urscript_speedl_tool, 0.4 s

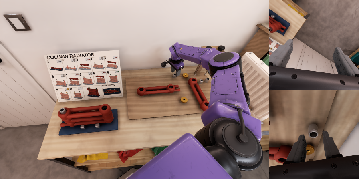R 297 636 661, 24 97 11, -44 0 90, 40. L -540 235 74, 0 100 0, -84 0 -54, 94. Base. Head -33 52. Camera 695, 0 78 62, 100 0 0

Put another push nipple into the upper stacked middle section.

speedl(in_tool([0.007, -0.002, 0.022, 0.00, 0.00, 0.00]), a=5) # right
rq_move(147) # right
speedl(in_tool([0.000, 0.000, 0.000, 0.00, 0.00, 0.00]), a=5) # left
rq_move(0) # left
set_base([0.000, 0.000, 0.000])
set_head([0.00, 0.00])
